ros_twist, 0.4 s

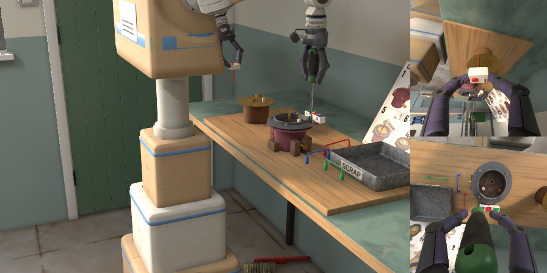R 392 -161 250, 0 0 -100, -5 100 0, 40, tips 0 -28 146, 0 28 147. L 331 270 218, 13 -47 -88, 97 26 0, 31, tips 0 24 146, 0 -23 146. Base. Camera -451 -1400 591, 35 87 -34, 93 -37 -1

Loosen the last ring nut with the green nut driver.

right_twist: {linear: {x: 0.001, y: -0.001, z: 0.000}, angular: {x: -0.01, y: 0.00, z: -2.20}}
right_gripper: {position: 0.031}
right_thumb: {thumb_x: 0.000, thumb_y: 0.014, thumb_z: 0.000}
right_index: {index_x: 0.000, index_y: -0.014, index_z: 0.000}
left_twist: {linear: {x: 0.000, y: 0.000, z: 0.000}, angular: {x: 0.00, y: 0.00, z: 0.00}}
left_gripper: {position: 0.016}
left_thumb: {thumb_x: 0.000, thumb_y: 0.000, thumb_z: 0.000}
left_index: {index_x: 0.000, index_y: 0.000, index_z: 0.000}
cmd_vel: {linear: {x: 0.000, y: 0.000}, angular: {z: 0.000}}
